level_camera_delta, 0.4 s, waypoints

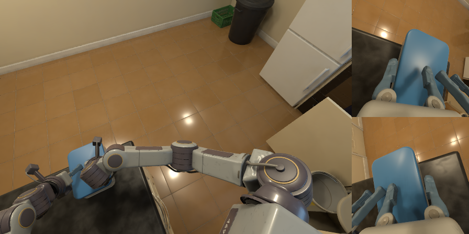R -299 609 154, -40 81 43, 88 21 43, 55. L -392 612 109, -9 80 59, 87 -22 44, 50. Base. Camera 1613, 0 87 49, 100 0 0

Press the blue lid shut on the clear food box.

R518449498507481499510 L491454487500496505514 B500500500
